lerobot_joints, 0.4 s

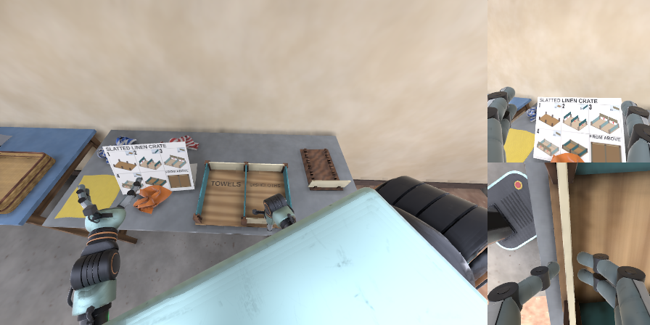R joints -25 -1 103 -2 -77 28, 274 -239 72, 3 -3 -100, 88 -47 4, 21, tips 0 -20 145, 12 18 146, -12 19 146. L joints -25 15 128 1 -15 92, 509 250 434, 99 -11 -5, -11 -98 -17, 126, tips 0 75 145, 12 -74 147, -12 -74 147. Torso joints 931. Base. Head -25 55. Camera 116 -30 903, 52 -24 -82, -42 -91 0
{"right_j1.pos": -24.6, "right_j2.pos": -0.9, "right_j3.pos": 103.4, "right_j4.pos": -2.3, "right_j5.pos": -77.2, "right_j6.pos": 28.0, "right_grip.pos": 17, "right_thumb_x.pos": 0.0, "right_thumb_y.pos": -19.9, "right_thumb_z.pos": 145.0, "right_index_x.pos": 11.5, "right_index_y.pos": 18.3, "right_index_z.pos": 146.4, "right_middle_x.pos": -11.5, "right_middle_y.pos": 18.5, "right_middle_z.pos": 146.0, "left_j1.pos": -25.4, "left_j2.pos": 14.6, "left_j3.pos": 128.5, "left_j4.pos": 1.3, "left_j5.pos": -14.9, "left_j6.pos": 92.3, "left_grip.pos": 100, "left_thumb_x.pos": 0.0, "left_thumb_y.pos": 75.1, "left_thumb_z.pos": 145.4, "left_index_x.pos": 11.5, "left_index_y.pos": -74.1, "left_index_z.pos": 146.5, "left_middle_x.pos": -11.5, "left_middle_y.pos": -74.1, "left_middle_z.pos": 146.5, "t1.pos": 931.4, "forward.pos": 0.0, "left.pos": 0.0, "turn_left.pos": 0.0, "pan.pos": -25.0, "tilt.pos": 54.9}

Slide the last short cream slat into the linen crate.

{"right_j1.pos": -25.0, "right_j2.pos": -0.9, "right_j3.pos": 104.4, "right_j4.pos": -2.3, "right_j5.pos": -77.8, "right_j6.pos": 28.0, "right_grip.pos": 16, "right_thumb_x.pos": 0.0, "right_thumb_y.pos": -18.4, "right_thumb_z.pos": 144.4, "right_index_x.pos": 11.5, "right_index_y.pos": 17.9, "right_index_z.pos": 146.4, "right_middle_x.pos": -11.5, "right_middle_y.pos": 17.5, "right_middle_z.pos": 146.0, "left_j1.pos": -25.4, "left_j2.pos": 14.7, "left_j3.pos": 128.5, "left_j4.pos": 1.3, "left_j5.pos": -14.9, "left_j6.pos": 92.3, "left_grip.pos": 100, "left_thumb_x.pos": 0.0, "left_thumb_y.pos": 75.2, "left_thumb_z.pos": 145.4, "left_index_x.pos": 11.5, "left_index_y.pos": -74.1, "left_index_z.pos": 146.5, "left_middle_x.pos": -11.5, "left_middle_y.pos": -74.1, "left_middle_z.pos": 146.5, "t1.pos": 931.5, "forward.pos": 0.1, "left.pos": -0.2, "turn_left.pos": 0.0, "pan.pos": -24.9, "tilt.pos": 54.9}
